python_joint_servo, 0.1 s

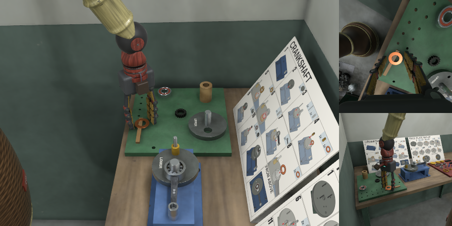R joints -10 22 38 92 1 28 89, 557 96 41, 0 1 -100, 98 18 0, 56. Torso joints 302. Camera 418 -713 743, 21 74 -64, 95 -31 -4
arm.servo_j([-0.174, 0.379, 0.671, 1.599, 0.023, 0.487, 1.547])
arm.gripper.move(0.056)
torso.move(0.302)

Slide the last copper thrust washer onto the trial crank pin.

arm.gripper.move(0.034)
